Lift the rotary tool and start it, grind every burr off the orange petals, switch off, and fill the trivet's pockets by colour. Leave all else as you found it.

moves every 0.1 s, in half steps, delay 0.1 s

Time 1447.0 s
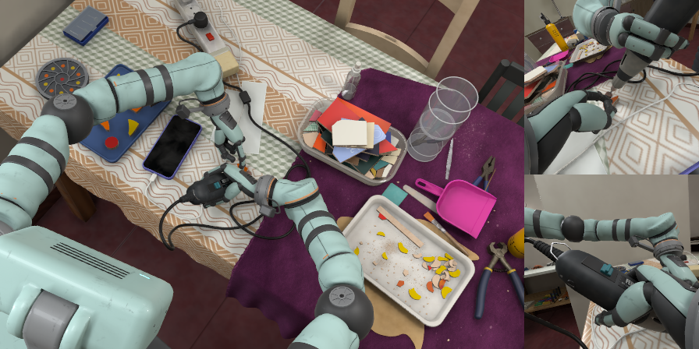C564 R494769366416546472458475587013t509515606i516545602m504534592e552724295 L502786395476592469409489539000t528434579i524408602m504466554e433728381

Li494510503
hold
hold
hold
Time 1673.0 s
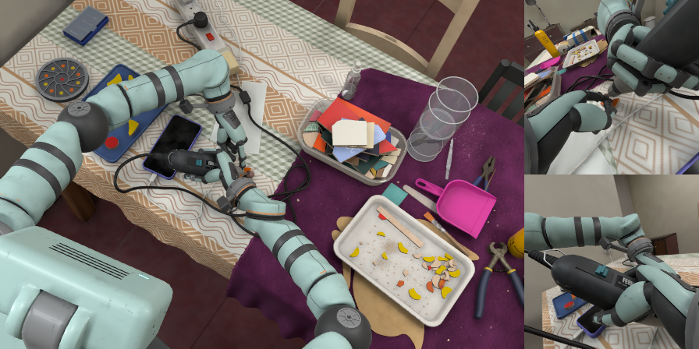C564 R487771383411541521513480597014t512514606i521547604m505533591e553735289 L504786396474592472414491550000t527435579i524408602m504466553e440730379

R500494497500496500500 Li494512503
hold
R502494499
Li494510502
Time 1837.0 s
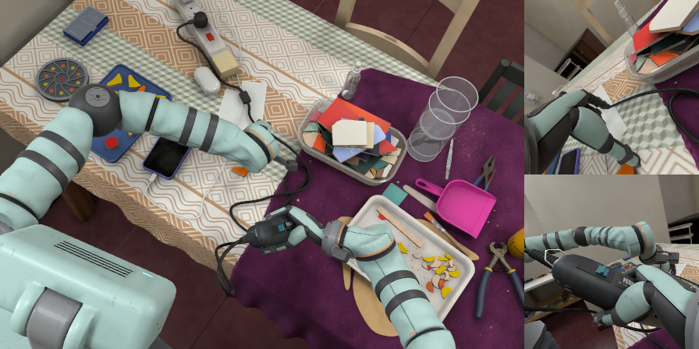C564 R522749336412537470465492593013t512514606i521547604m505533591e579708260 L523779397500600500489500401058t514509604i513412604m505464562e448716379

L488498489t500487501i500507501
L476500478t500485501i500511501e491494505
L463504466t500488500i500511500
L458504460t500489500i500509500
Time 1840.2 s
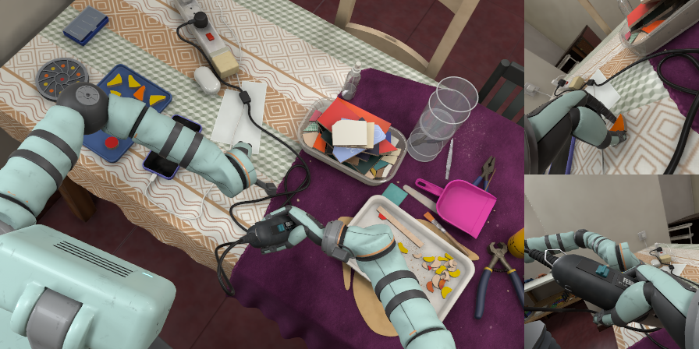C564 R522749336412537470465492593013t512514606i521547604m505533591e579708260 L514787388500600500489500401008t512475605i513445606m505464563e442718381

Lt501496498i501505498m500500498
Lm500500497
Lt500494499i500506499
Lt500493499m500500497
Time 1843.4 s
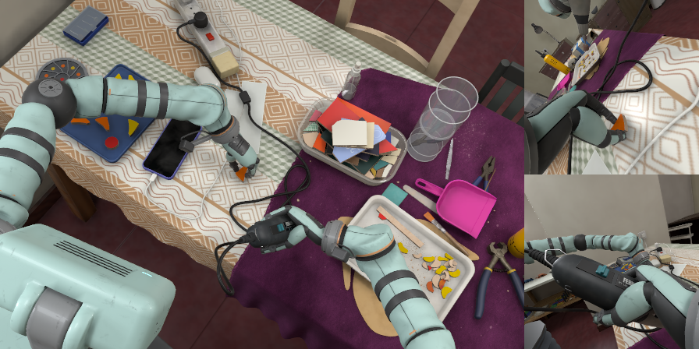C564 R522749336412537470465492593013t512514606i521547604m505533591e579709260 L514786386500600500415500553006t512474605i513447606m505463557e427722384

L499496496500556500500
L499498496500552500500
L497500497500536500500
L497498497501520502500
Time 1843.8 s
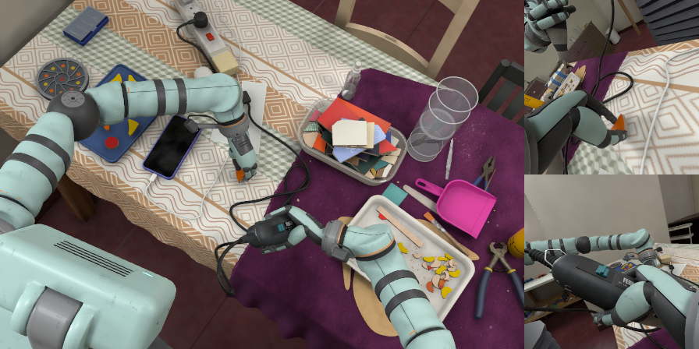C564 R522749336412537470465492593013t512514606i521547604m505533591e579709260 L514787386500600499448501586006t512474605i513447606m505463557e439726380

hold
hold
hold
Lt500496499i500503499
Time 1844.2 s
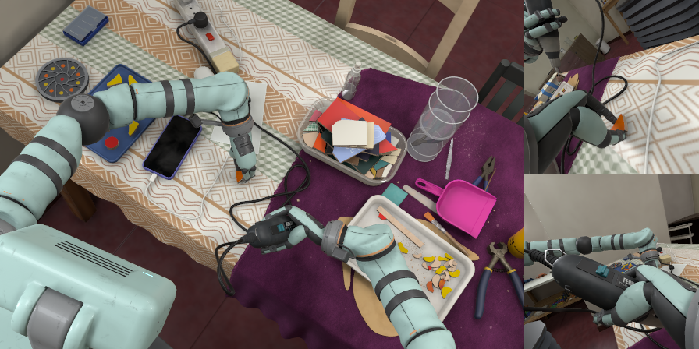C564 R522749336412537470465492593013t512514606i521547604m505533591e579708260 L514787386500600500453500588006t512474605i513447606m505463557e440726380

Lt500499500i500501500
Lt500501500i500499500
Lt500502500i500499500
Lt500502500i500498500
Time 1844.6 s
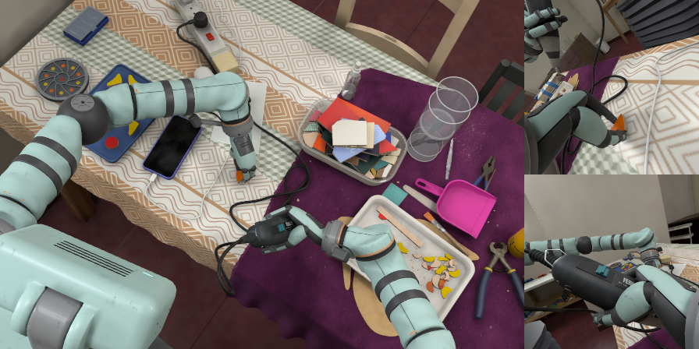C564 R522749336412537470465492593013t512514606i521547604m505533591e579709260 L514787386500600500453500588008t512475605i513446606m505463557e440726380

Lt500503500i500497500
Lt500506500i500495500m500500502
Lt500504500m500499503
Li500498500m500499503
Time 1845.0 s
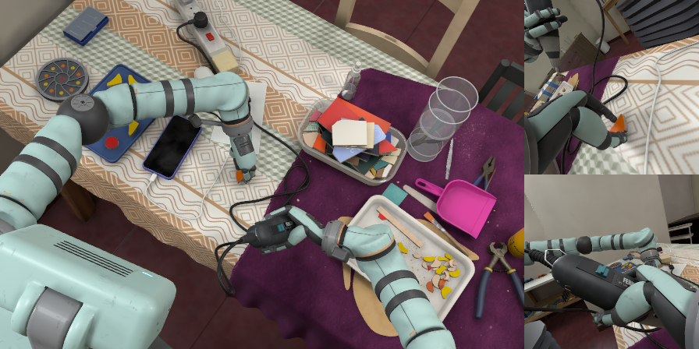C564 R522749336412537470465492593013t512514606i521547604m505533591e579709260 L514787386500600500453500588013t512478605i513442606m505463557e440726380

Lm500500502
Lm500500502
hold
Lm500500502
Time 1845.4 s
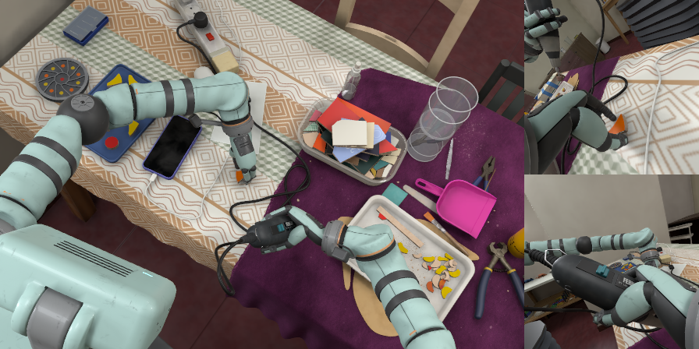C564 R522749336412537470465492593013t512514606i521547604m505533591e579709260 L514787386500600500453500588016t512481605i513440606m505463560e440726380

hold
hold
hold
hold
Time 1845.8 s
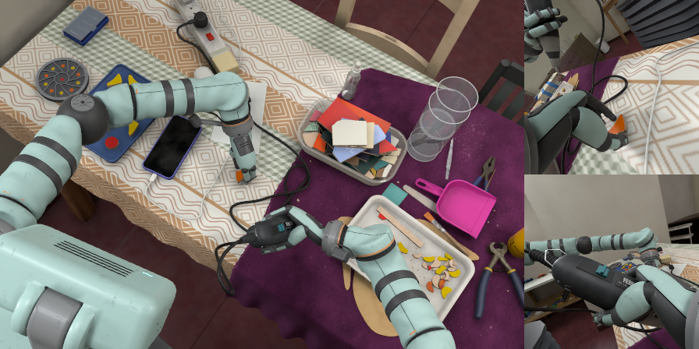C564 R522749336412537470465492593013t512514606i521547604m505533591e579709260 L514787386500600500453500588016t512481605i513440606m506463562e440726380

hold
L497488497
L497478497
L499474498
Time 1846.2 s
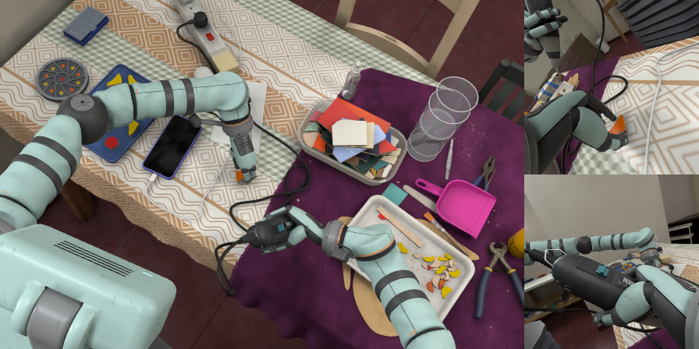C564 R522749336412537470465492593013t512514606i521547604m505533591e579709260 L514786386500600500453500588016t512481605i513440606m506463562e440726380

L499476498
L497484497
hold
hold
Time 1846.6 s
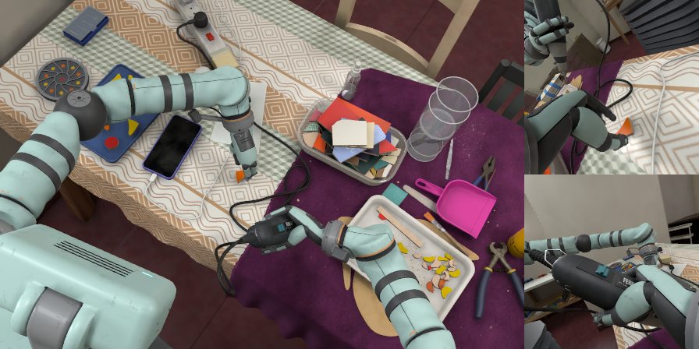C564 R522749336412537470465492593013t512514606i521547604m505533591e579709260 L514782386500600500453500588016t512481605i513440606m506463562e439724381

hold
Lt504498500i500498500m500500501
Lt525487497i500484500m499498515
Lt541470487i504459491m497478538
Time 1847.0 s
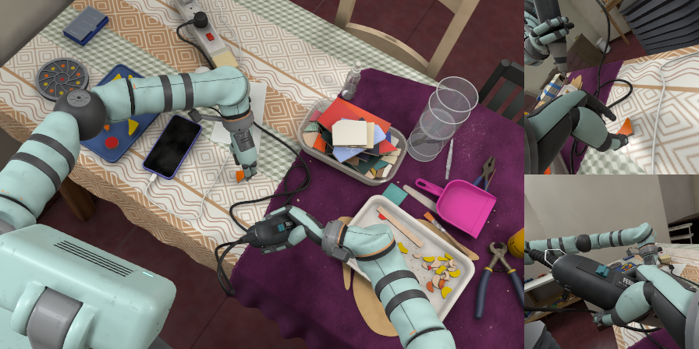C564 R522749336412537470465492593013t512514606i521547604m505533591e579709260 L514782386500600500453500588016t513481605i513440606m506463562e439724381

Lt539455473i505451482m496434537
Lt517449463i507462481m499412507
Lt493457467i507480486
Lt489475480
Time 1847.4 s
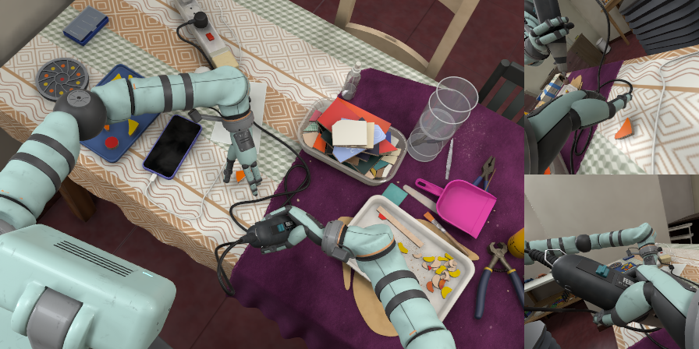C564 R522749336412537470465492593013t512514606i521547604m505533591e579709260 L514782386500600500453500588028t560438582i517391592m502404606e439724381

Lt493490492i503498499m501493494
Lt497502504i502505505m500515510
Lt494510512i502513511m501563515
Lt487516515i502516512m501588485
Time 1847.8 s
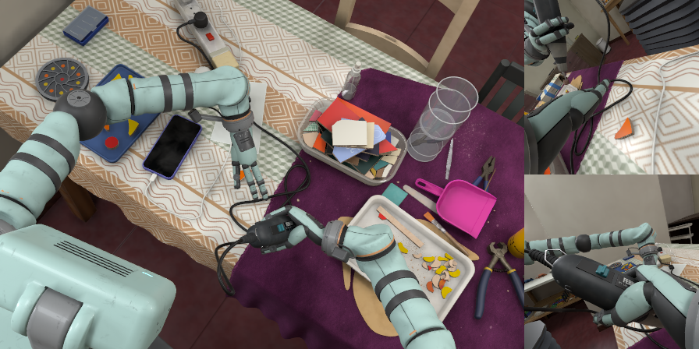C564 R522749336412537470465492593013t512514606i521547604m505533591e579709260 L514782386500600500453500588021t549415563i523385587m503377592e439724381

Lt480516511i501517510m501569454
Lt484509505m501532455
Li500507503
Lt498502501i500503501m500500494
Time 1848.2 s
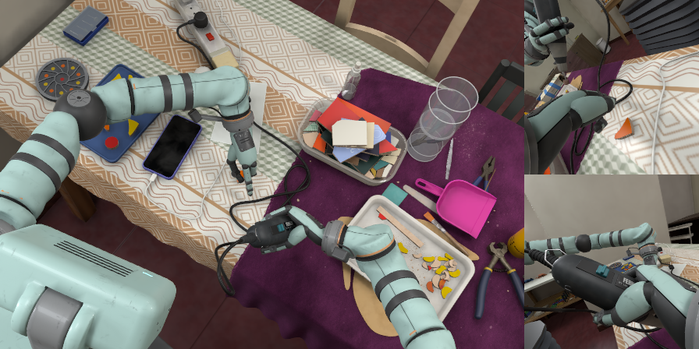C564 R522749336412537470465492593013t512514606i521547604m505533591e579709260 L514782386500600500453500588000t530431579i524404601m505466563e439724381

Lt500503501i500502501m500499495
L496494501498498501500
L493494504498492504500t500502500
L487496509495480512500e505506496
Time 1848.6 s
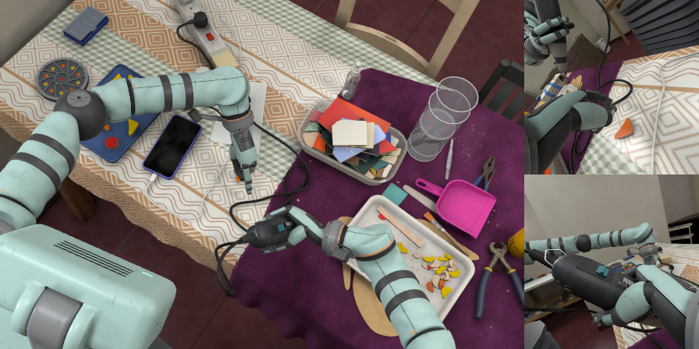C564 R522749336412537470465492593013t512514606i521547604m505533591e579709260 L514782386499600499452500588000t528434579i524407602m505466555e439724381

L480496517491470521500e506510495
L475496524489462525500e505510496
L472496526488458526500e503508497
L472496526488458526500e505508496
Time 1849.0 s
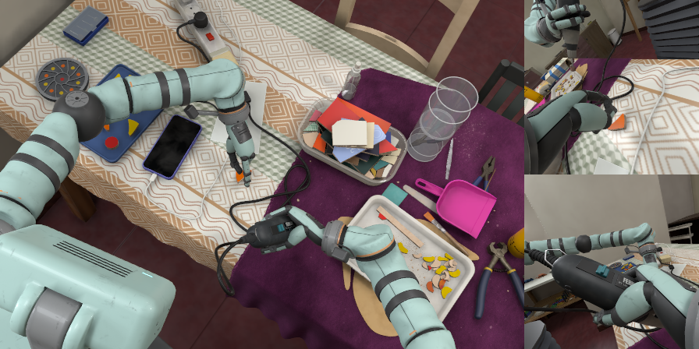C564 R522749336412537470465492593013t512514606i521547604m505533591e579709260 L510782390486599492435497576000t528434579i524408602m505466554e439725381

L474496525489460527500e508508494
L477496519491466523500e509508495
L483496511493476516500e507506496
L490496506496486508500e509504495
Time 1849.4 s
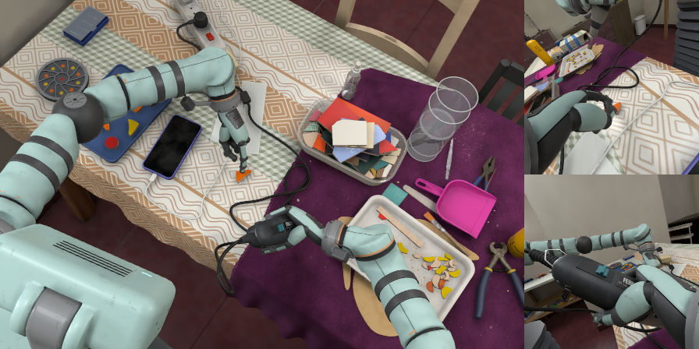C564 R522749336412537470465492593013t512514606i521547604m505533591e579708260 L504781395472593477417488554000t528434579i524408602m505466554e438726381

hold
hold
hold
hold
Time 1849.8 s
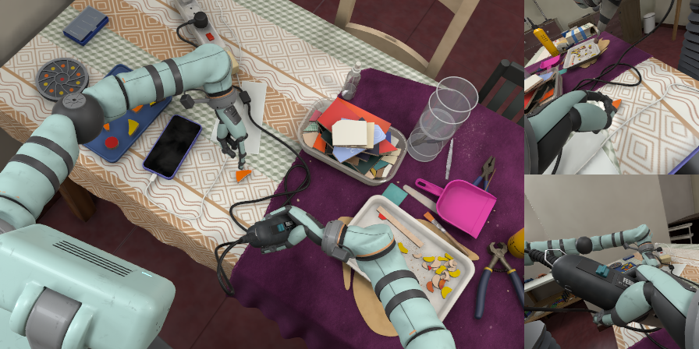C564 R522749336412537470465492593013t512514606i521547604m505533591e579708260 L503781396470592474414486549000t528434579i524408602m505466554e438726380

hold
hold
hold
hold
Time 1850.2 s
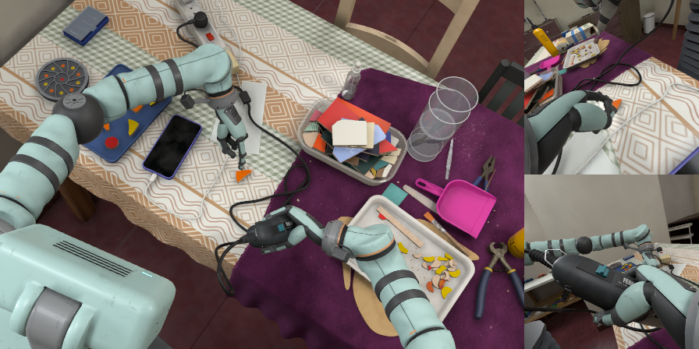C564 R522749336412537470465492593013t512514606i521547604m505533591e579708261 L503781396470592474414486549000t528434579i524408602m505466554e438726380

R497494500
R494496502 L497504497
R488498508503502500500 L498514494500502500500
R479502515503504500500 L498518494
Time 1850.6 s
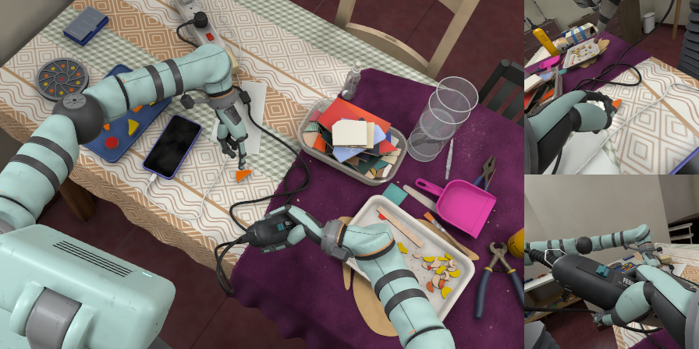C564 R522749336412537471465492594013t512514606i521547604m505533591e579709261 L503783396470592474414486550000t528434579i524408602m505466554e439727380

R471504522501506502500 L497516497
R467506526501508502500 L496514498
R462506527504510502500 L497512497
R464506528504510502500 L498514494
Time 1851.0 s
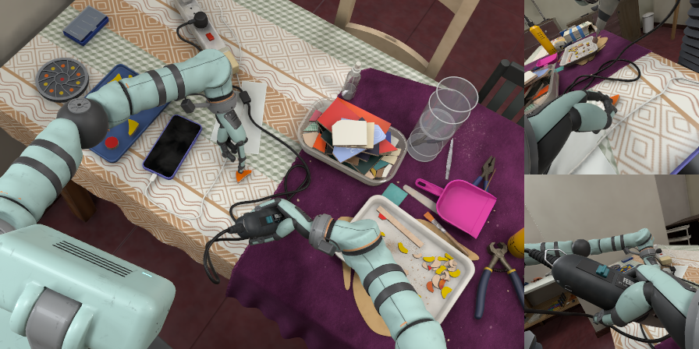C564 R516751341410536474469491595013t512514606i521547604m505533591e577712265 L503786396470592474415487550000t528434579i525407602m505466554e440729379

R466506528503510503500 L498516494i498501500
R466508528503510503500
R466508528504508502500 Li496504502
R465506530503508500500 Li494505502
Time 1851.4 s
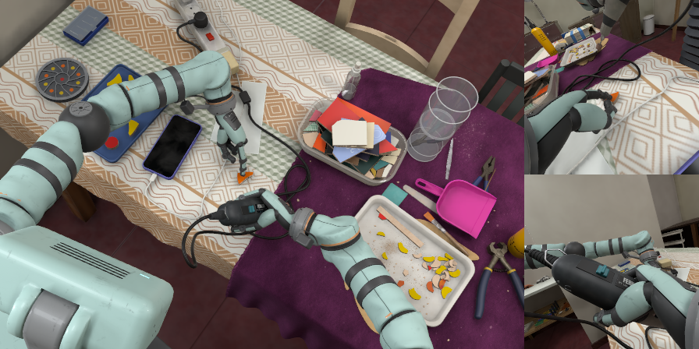C564 R508753349408534482477487596013t512514606i521547604m505533591e574718271 L503787396472592473414489550000t528434579i529402599m505466554e441730379

R465506530503510500500 Li493506503
R465506527504510502500 Li492507503
R465506527503510503500 Li492508504
R468506527503508503500 Li493509504
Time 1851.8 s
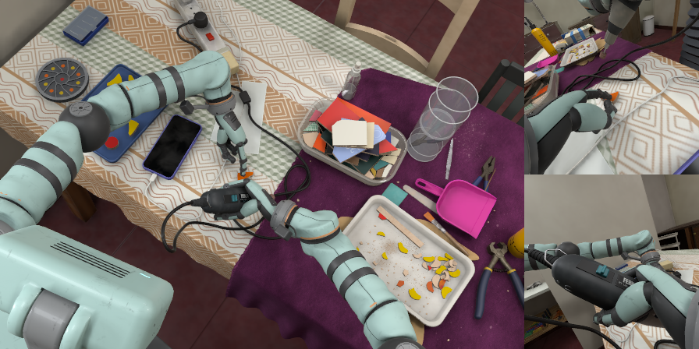C564 R501755355406533488482485597013t512514606i521547604m505533591e571722274 L503787396472592472414489551000t528434579i529401598m505466554e441730379

R471506525503508500500 Li492510505
R479506518 Li492511505
R483504511 Li491511505
R489504509500502500500 Li491512505
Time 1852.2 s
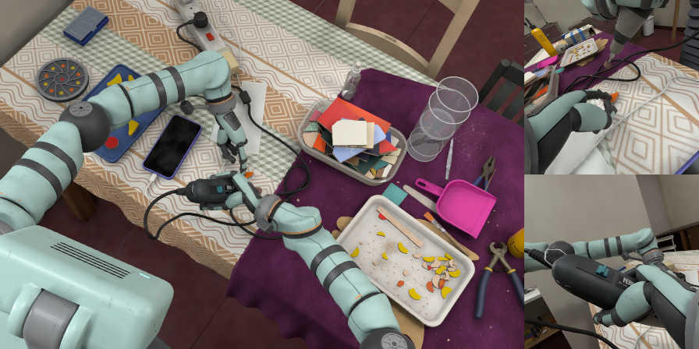C564 R495757360405532493487484598013t512514606i521547604m505533591e567726278 L503787396472592472414489551000t528434579i528402599m505466554e441730379

R492504506 Li491513505
R492506506 Li490514505
R492506506 Li490515505
R492506506 Li490516505
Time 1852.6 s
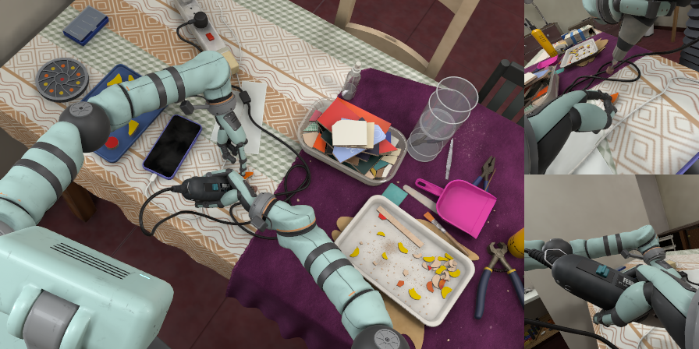C564 R493759362405531493488484598013t512514606i521547604m505533591e565728280 L504787396472592472415490551000t528434579i527403600m505466554e441730379

R492504506 Li489516505
R492504506 Li489517505
R492506506 Li489518505
R494506508 Li489519505
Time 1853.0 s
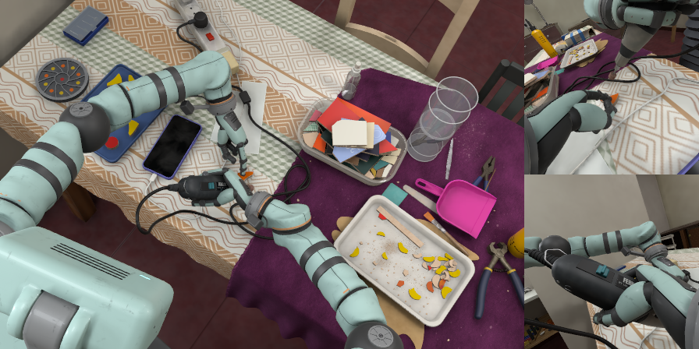C564 R491762364405531493488484598013t512514606i521547604m505533591e563730282 L504787395472592472415490551000t528434579i526404600m505466554e441730378

R494504508 Li490519505
R492504506 Li490520505
R492504506
R495502507 Li492519505
